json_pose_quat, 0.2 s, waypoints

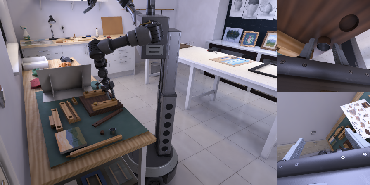R 550 -283 721, 60 62 -50, -1 -63 -78, 110. L 352 56 61, -28 21 -94, -58 -81 -1, 50. Base. Camera 296 1377 736, -11 -89 -43, -99 12 1
{"right": {"position": [0.550, -0.283, 0.721], "rotation": [0.409, -0.855, 0.141, -0.285], "gripper": 0.110}, "left": {"position": [0.352, 0.056, 0.061], "rotation": [0.056, -0.937, 0.302, 0.165], "gripper": 0.050}, "base": [0.000, 0.000, 0.000]}

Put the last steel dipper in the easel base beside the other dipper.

{"left": {"position": [0.354, 0.054, 0.068]}}
